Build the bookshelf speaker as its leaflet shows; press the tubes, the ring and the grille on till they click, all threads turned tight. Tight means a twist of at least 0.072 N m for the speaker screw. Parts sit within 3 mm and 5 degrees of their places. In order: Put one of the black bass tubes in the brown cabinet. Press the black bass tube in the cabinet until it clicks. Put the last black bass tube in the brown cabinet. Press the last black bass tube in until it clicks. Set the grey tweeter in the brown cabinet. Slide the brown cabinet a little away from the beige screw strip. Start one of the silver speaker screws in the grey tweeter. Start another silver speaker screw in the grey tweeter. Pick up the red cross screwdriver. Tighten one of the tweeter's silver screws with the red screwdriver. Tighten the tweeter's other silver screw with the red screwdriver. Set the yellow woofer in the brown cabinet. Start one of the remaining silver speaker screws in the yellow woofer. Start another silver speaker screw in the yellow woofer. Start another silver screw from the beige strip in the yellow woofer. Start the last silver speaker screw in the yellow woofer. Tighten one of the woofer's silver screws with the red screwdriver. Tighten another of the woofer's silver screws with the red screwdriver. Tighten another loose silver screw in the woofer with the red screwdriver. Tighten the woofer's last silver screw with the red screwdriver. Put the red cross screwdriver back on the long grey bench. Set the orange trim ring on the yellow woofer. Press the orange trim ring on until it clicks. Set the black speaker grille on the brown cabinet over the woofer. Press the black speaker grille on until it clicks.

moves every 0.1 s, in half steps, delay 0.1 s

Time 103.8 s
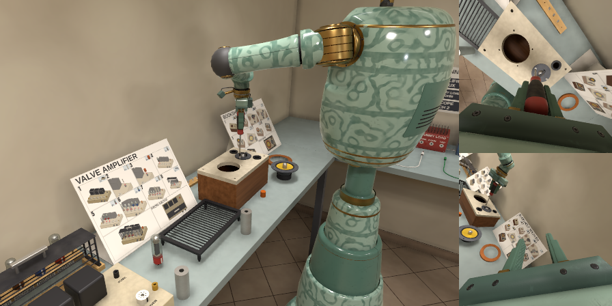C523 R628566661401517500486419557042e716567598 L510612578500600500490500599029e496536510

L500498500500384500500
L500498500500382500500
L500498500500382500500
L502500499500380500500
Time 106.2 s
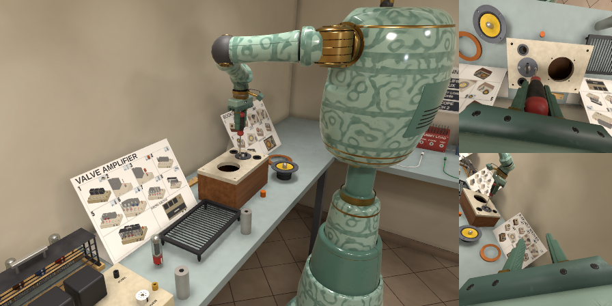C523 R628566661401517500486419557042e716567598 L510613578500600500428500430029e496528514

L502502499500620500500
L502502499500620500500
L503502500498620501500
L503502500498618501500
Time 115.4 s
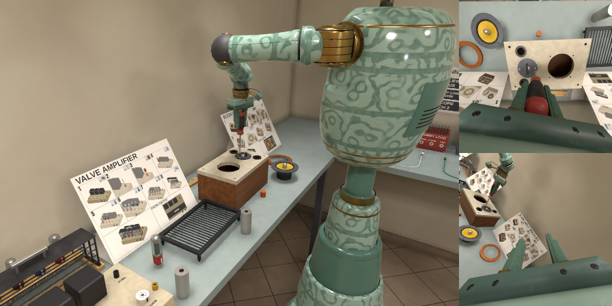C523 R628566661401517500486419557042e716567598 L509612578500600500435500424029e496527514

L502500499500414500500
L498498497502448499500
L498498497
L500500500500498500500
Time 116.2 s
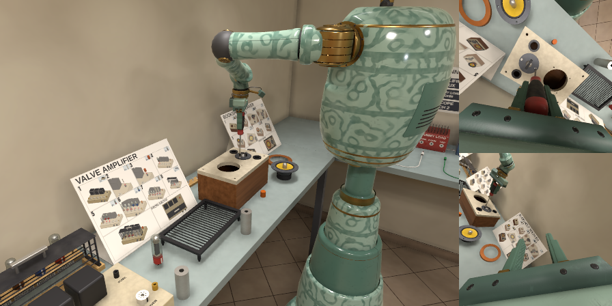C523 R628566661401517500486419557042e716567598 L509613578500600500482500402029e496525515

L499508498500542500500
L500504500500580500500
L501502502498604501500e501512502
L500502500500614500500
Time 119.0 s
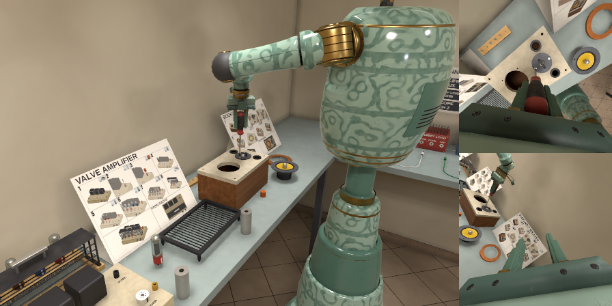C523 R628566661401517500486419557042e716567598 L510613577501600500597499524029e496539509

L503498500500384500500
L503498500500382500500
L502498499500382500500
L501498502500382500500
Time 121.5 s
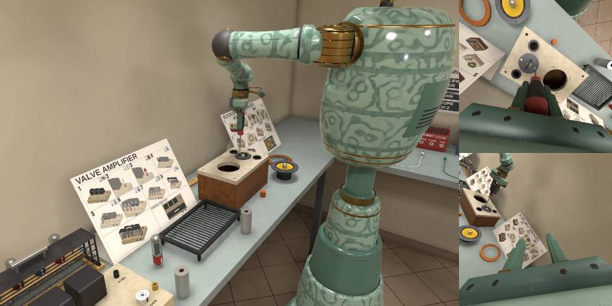C523 R628566661401517500486419557042e716567598 L509613578500600500482500402029e496524516

L500510500500538500500
L500504500500574500500
L500504500500600500500e498512491
L500504500500612500500
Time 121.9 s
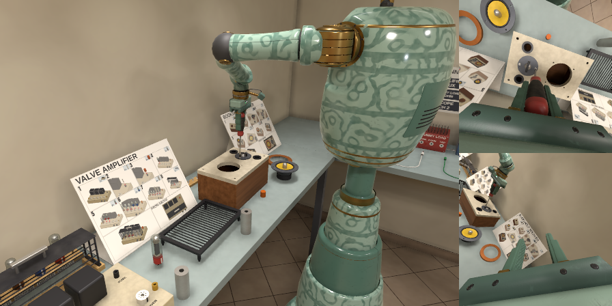C523 R628566661401517500486419557042e716567598 L510614578500600500447500415029e496526515

L502504499500608500500
L502504499500596500500
L502504499500578500500
L500504497500562500500
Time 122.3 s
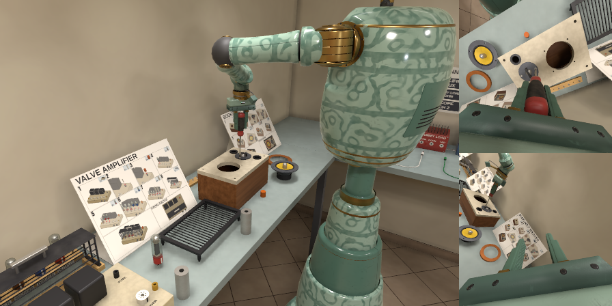C523 R628566661401517500486419557042e716567598 L510614578500600500403500474029e496529514

L500504497500556500500
L500504497500554500500
L500504497500554500500
L500504497500554500500e500502500
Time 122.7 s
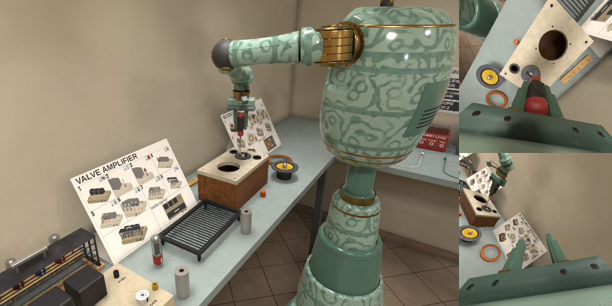C523 R628566661401517500486419557042e716567598 L510614578500600500401500516029e496531513

L500504497500554500500
L499504498500552500500
L499504498500552500500
L500504500498554501500
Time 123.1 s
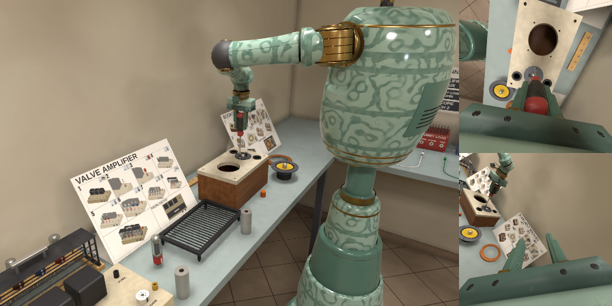C523 R628566661401517500486419557042e716567598 L510614578500600500415500553029e496531513

L500504500498554501500
L499504498500554500500
L499504498500554500500
L499504498500554500500
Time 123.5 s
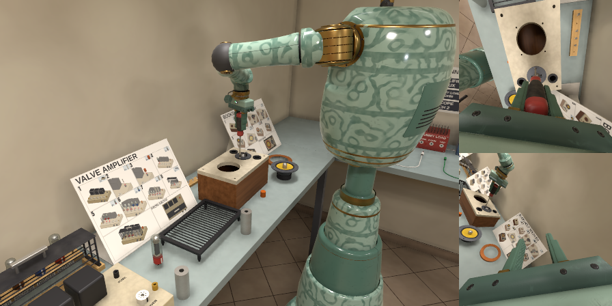C523 R628566661401517500486419557042e716567598 L510614578501600500443500582029e496533512

L499504496501554502500
L500504497501554502500
L496504498500554500500
L498504501498552501500
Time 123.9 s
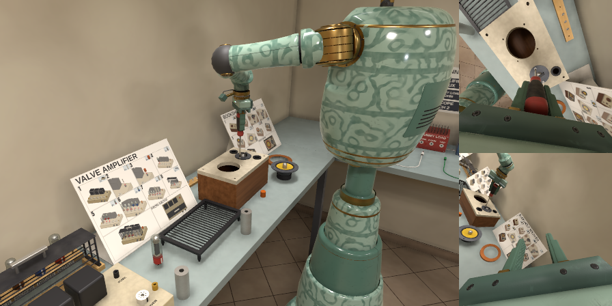C523 R628566661401517500486419557042e716567598 L510614578501600500479500598029e496535511

L502504499500540503500
L499504498501528502500
L497500500500488497500
hold
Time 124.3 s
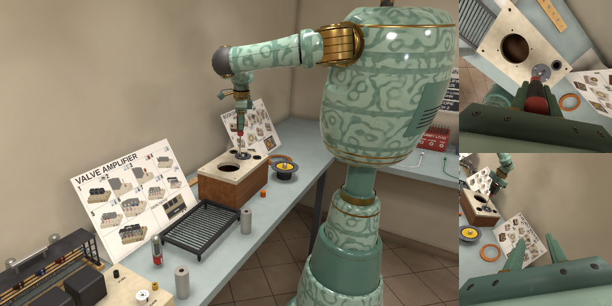C523 R628566661401517500486419557042e716567598 L510614578501600500501500600029e496536511

hold
hold
hold
L502472499501498502500
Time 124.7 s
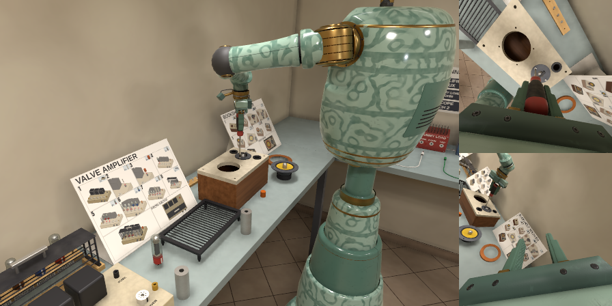C523 R628566661401517500486419557042e716567598 L510614578501600500493501600029e496535511

L500448500500494500500
L503442500500478500500
L507454505498458501500
L507472509498432501500
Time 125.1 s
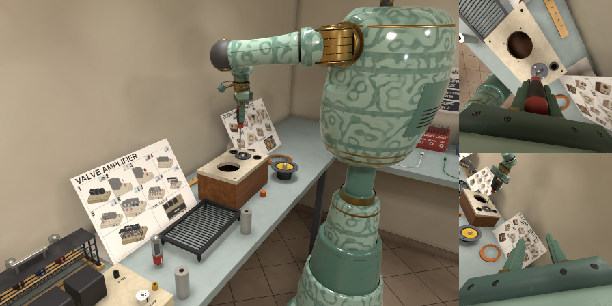C523 R628566661401517500486419557042e716567598 L510604578501600500481500598029e495531510

L507488512500410500500
L508496514500400500500
L510498513500396500500e507480522
L509500511502396499500e507476522
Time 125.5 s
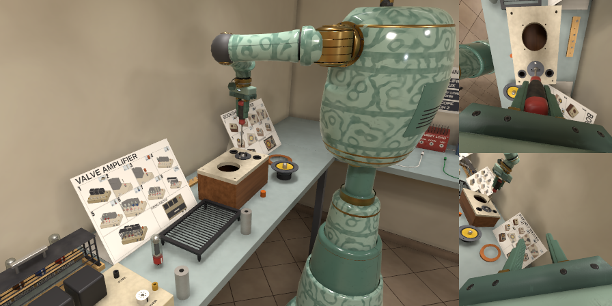C523 R628566661401517500486419557042e716567598 L512602581500600499424501565029e496526514

L507500512502396499500
L508500514500396500500
L510498513500396500500
L508498514500396500500
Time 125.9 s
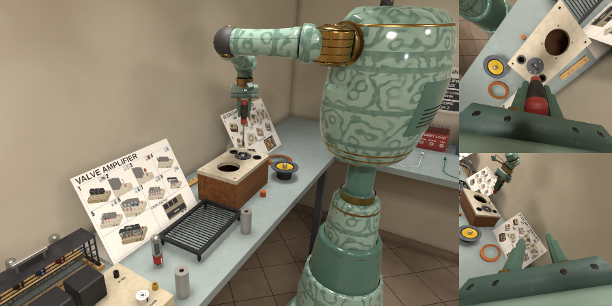C523 R628566661401517500486419557042e716567597 L514602584500600500400500492029e497522518

L508500514500396500500
L510500510503396500500
L509500511503396500500
L507498512502396499500e517476525
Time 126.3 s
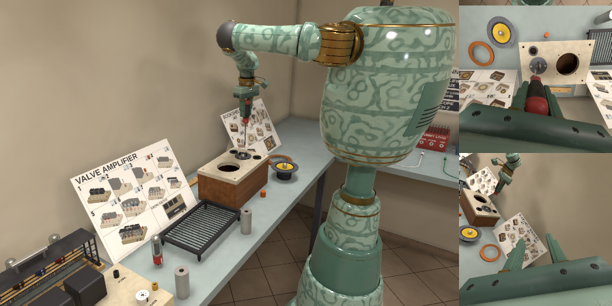C523 R628566661401517500486419557042e716567597 L516602587500600500435500424029e499518523

L510502513500398500500
L507510512500410500500
L506522511500430500500
L504536502503456500500
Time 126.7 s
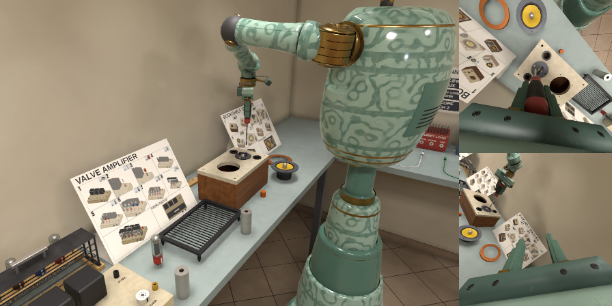C523 R628566661401517500486419557042e716567598 L517604590500600500500500400029e503514528

L502540499503478500500
L502524499
L502508499
hold
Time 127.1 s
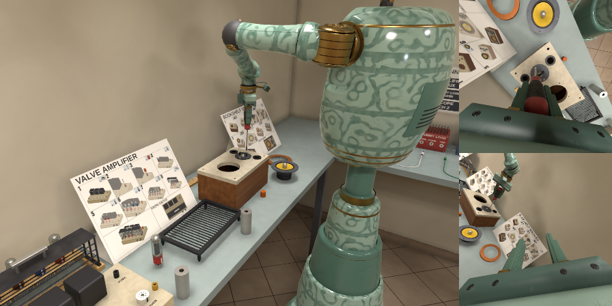C523 R628566661401517500486419557042e716567598 L517611590499600501515501401029e504517530

hold
L499498498
L499500498
L497504500
L498506501
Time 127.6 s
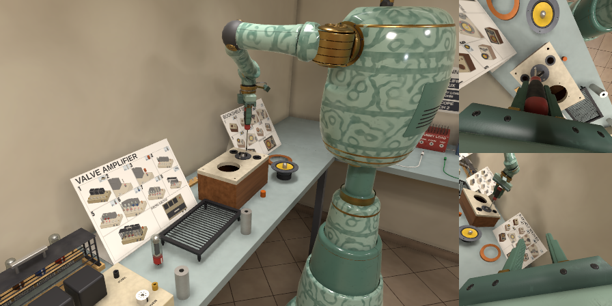C523 R628566661401517500486419557042e716567598 L517611590499600501515501401029e504517530

L500506500
L502506499
L502506499
L502504499
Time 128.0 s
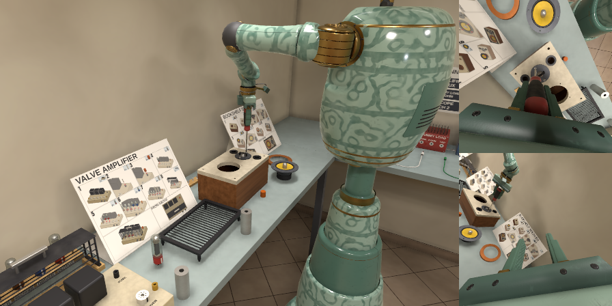C523 R628566661401517500486419557042e716567598 L517612590499600501515501401029e504519530

L499504498500498500500
hold
L500500500500500500500
hold
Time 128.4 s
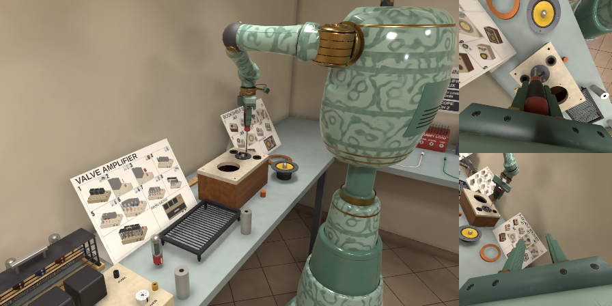C523 R628566661401517500486419557042e716567598 L517613590500600501516501401029e504519530

hold
hold
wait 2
L499500498
L499502498500506500500
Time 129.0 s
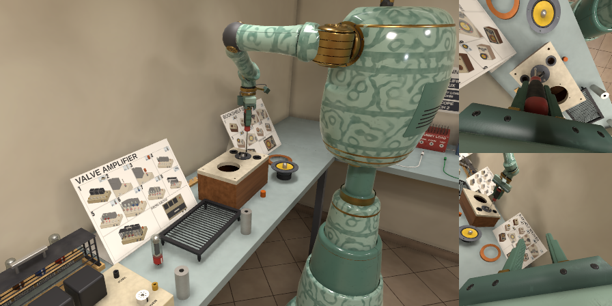C523 R628566661401517500486419557042e716567598 L517613590499600501516501401029e504519531

L501502502498536501500
L501502502498570501500
L501502502498596501500
L499502498500612500500
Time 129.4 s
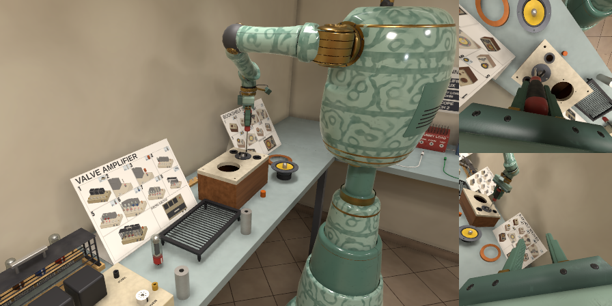C523 R628566661401517500486419557042e716567598 L517613590499600500489500401029e504521530

L500502497500620500500
L503500500498618501500
L500500500498618501500
L498500501497618500500e499516496
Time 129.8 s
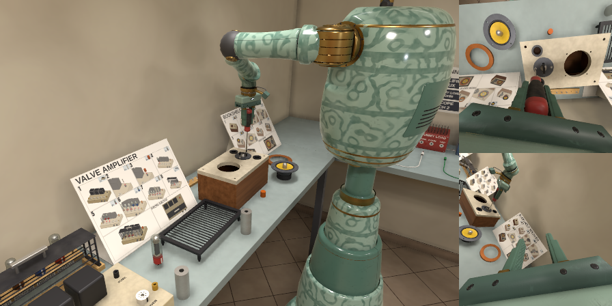C523 R628566661401517500486419557042e716567598 L518613590499600501417499444029e502526528

L500500500497618500500
L502500499498620501500
L502500499498618501500
L502500499498618501500
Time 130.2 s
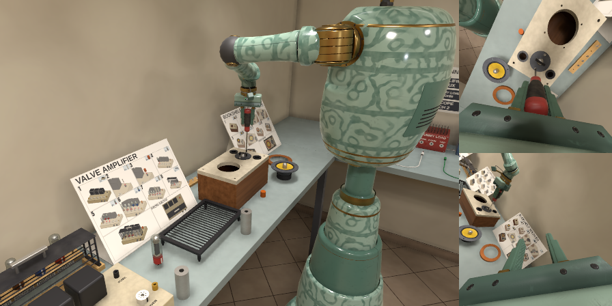C523 R628566661401517500486419557042e716567598 L518613591500600500404500529029e502530526

L502500499498618501500
L502500499498618501500e498512491
L498500497500618500500
L498500497500618500500
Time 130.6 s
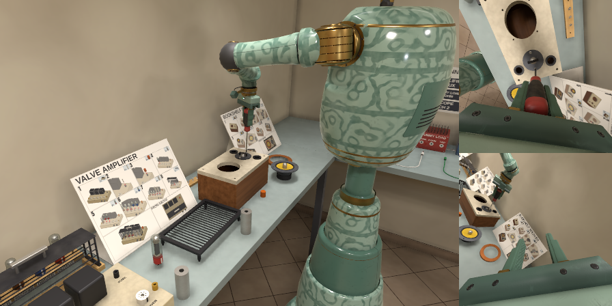C523 R628566661401517500486419557042e716567598 L518613590499600500462500593029e502534525

L500500497500618503500
L500500500500618503500
L498500501498618501500e502510499
L498500501498618501500
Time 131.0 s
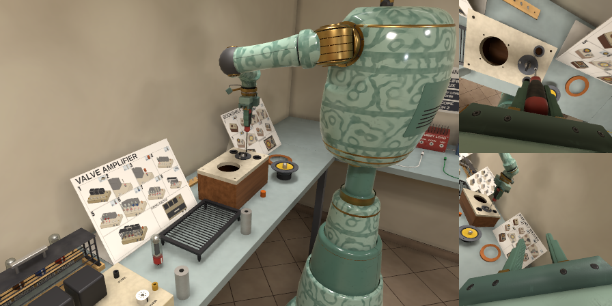C523 R628566661401517500486419557042e716567598 L518613590500600500548500588029e501537523

L500500500500620503500
L499500498501616502500
L499500498501594502500
L500498500501566502500
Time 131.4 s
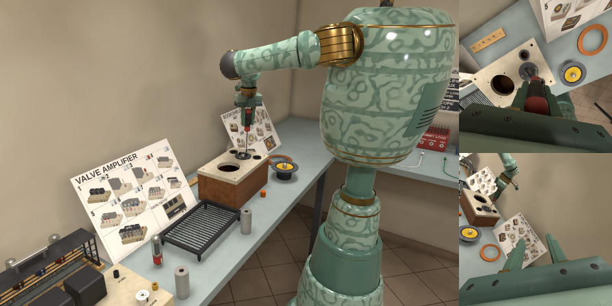C523 R628566661401517500486419557042e716567598 L518613590500600500598500518029e502540522

L500492500501536502500
L498488501500506500500
L497490500502458499500
L502496499502418499500e498482504
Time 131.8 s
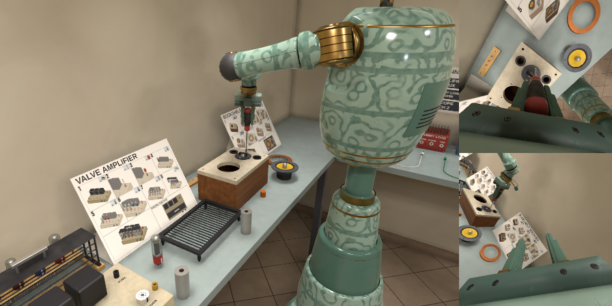C523 R628566661401517500486419557042e716567598 L517612590499600500599501488029e502541522

L503498498502396499500
L503498500500386500500
L503500500500382500500
L500500500502382499500
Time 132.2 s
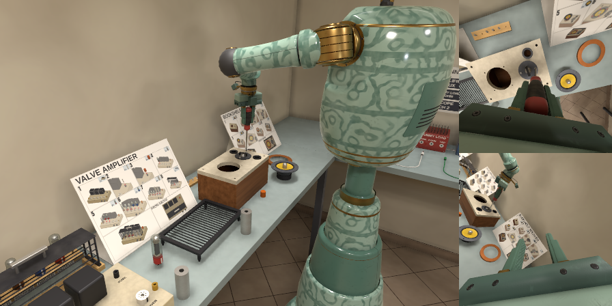C523 R628566661401517500486419557042e716567598 L518612590499600500582500557029e501537523

L500498500502382499500e498480504
L500498497502382499500
L502498499502382499500
L502498499502382499500
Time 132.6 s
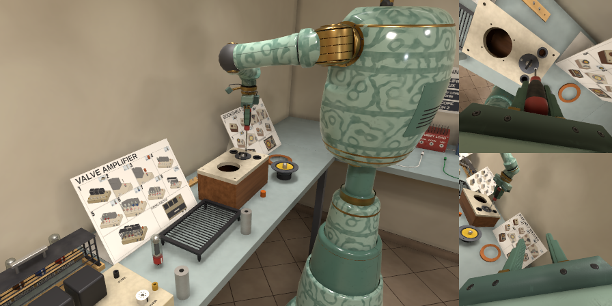C523 R628566661401517500486419557042e716567598 L518612590499600500507500600029e501534524

L501498502500382500500
L500498503499382498500e504478512
L500498500502382499500
L497498500502382499500
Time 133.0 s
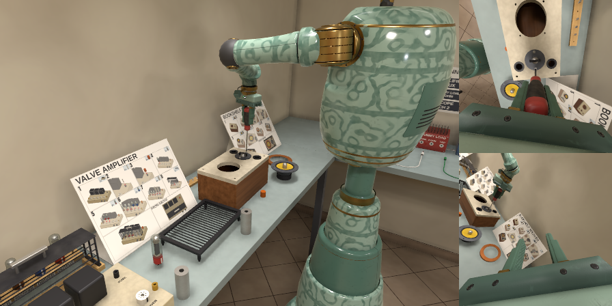C523 R628566661401517500486419557042e716567598 L518612590499600500427500568029e502530526

L499500498502382499500
L499500498502382499500e504476512
L499498498502382499500
L499498498502382499500
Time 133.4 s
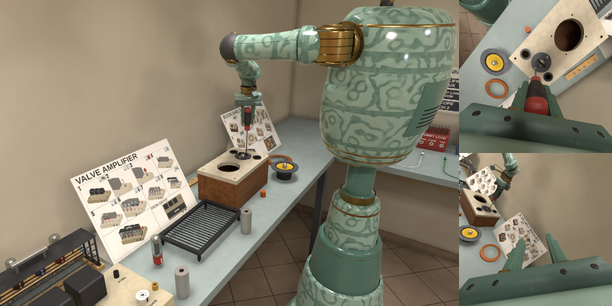C523 R628566661401517500486419557042e716567598 L517612590499600500401499486029e502526527

L500498497502382499500
L502498499500384500500
L503498500500394500500
L499500498502412499500
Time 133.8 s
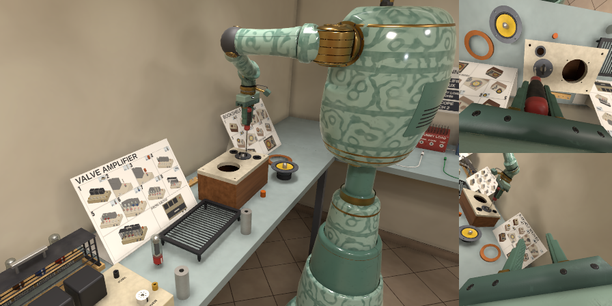C523 R628566661401517500486419557042e716567598 L517612590499600500447500415029e503522529

L499498498502450499500
L499498498500482500500
hold
hold
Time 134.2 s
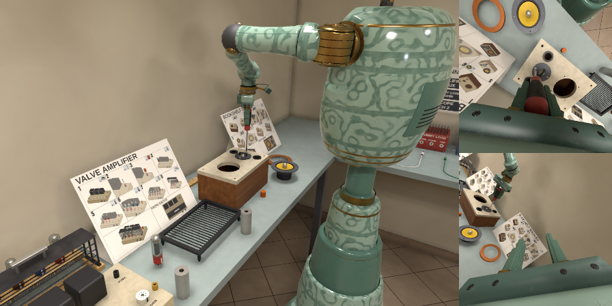C523 R628566661401517500486419557042e716567598 L517612590500600500487500401029e504520530

L503506500
L502512499500508500500
L502510499500542500500
L500502500500582500500e498512497
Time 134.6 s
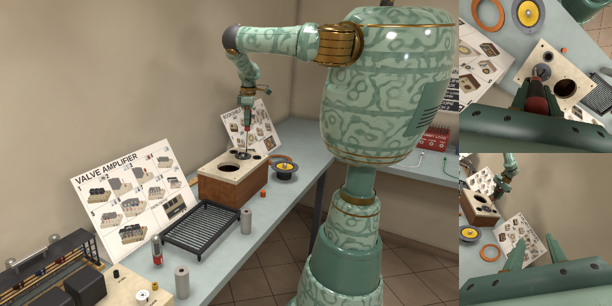C523 R628566661401517500486419557042e716567598 L517613590499600500485500401029e504521530

L502502499500606500500
L503502500498614501500
L503502500498618501500
L499502498499620498500
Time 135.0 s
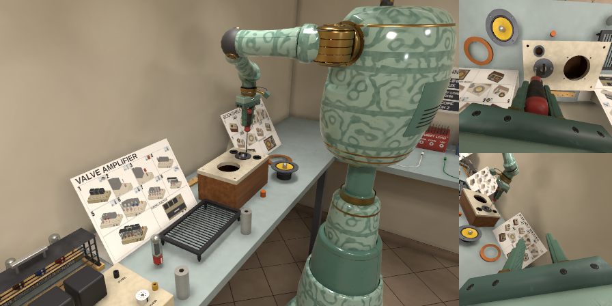C523 R628566661401517500486419557042e716567598 L518613591499600500424499435029e503524529

L499502498499618498500
L502502499498618501500
L502502499498618501500e499516496
L502502499498618501500
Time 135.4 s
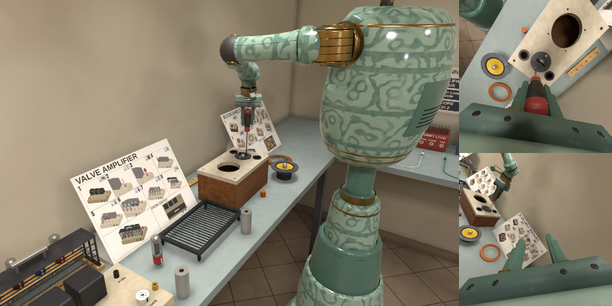C523 R628566661401517500486419557042e716567598 L518613591499600500402499519029e502529526

L502502499498620501500
L502502499498618501500
L498502497500618500500
L498500497500618500500
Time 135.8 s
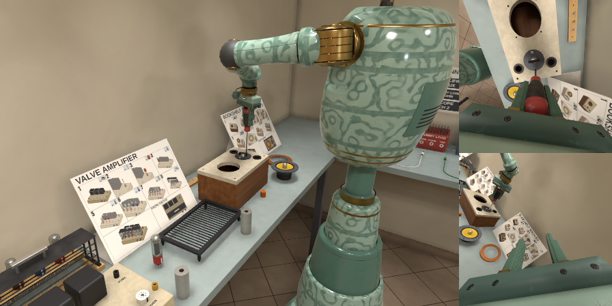C523 R628566661401517500486419557042e716567598 L518613590499600500453499588029e502533525

L499500498498620501500e500512497
L498500501498620501500
L498500501498618501500
L500500500500618503500
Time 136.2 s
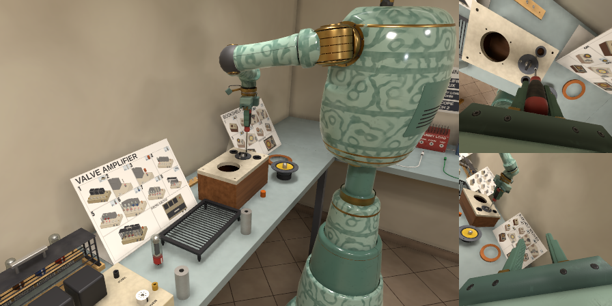C523 R628566661401517500486419557042e716567598 L518613590500600500539500592029e502536524

L499500498501620502500
L499500498501616502500
L499500498501604502500e499508496
L499500498501586502500
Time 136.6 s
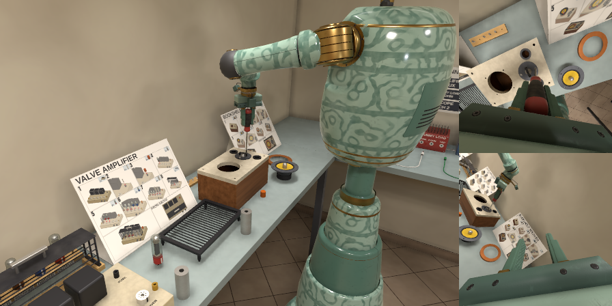C523 R628566661401517500486419557042e716567598 L518613590500600500596500528029e502540522

L498494501500550500500
L498488501500512500500
L501490502501460502500
L504496499501418502500
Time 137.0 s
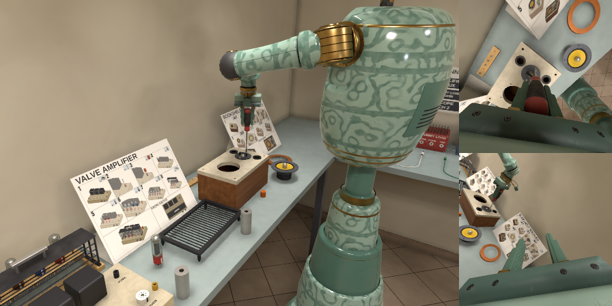C523 R628566661401517500486419557042e716567598 L517612590500600500599500489029e502540522

L502498499502396499500
L502498499502386499500
L500498497502382499500e499480508
L502498499502382499500
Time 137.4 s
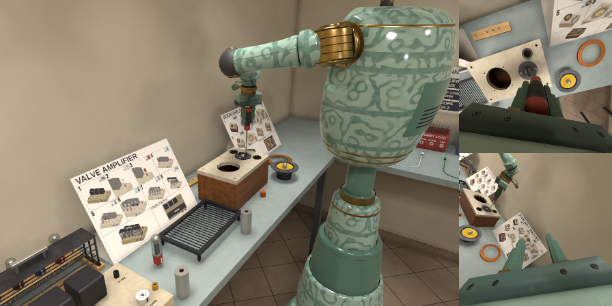C523 R628566661401517500486419557042e716567598 L518612590499600500582500557029e501538523

L500498500502382499500
L497500500500382497500
L503498500502382499500
L503498500500382500500e503476513
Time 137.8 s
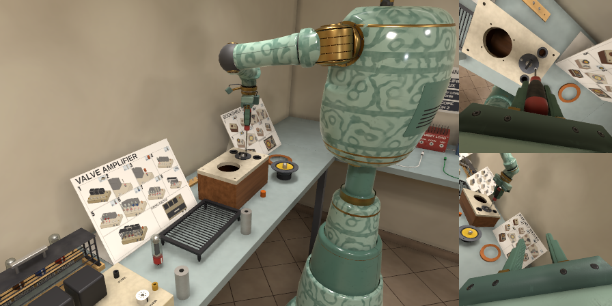C523 R628566661401517500486419557042e716567598 L517612590500600501507500600029e501534524

L501498502500382500500
L500498500502382499500
L499500498502382499500
L499498498502382499500
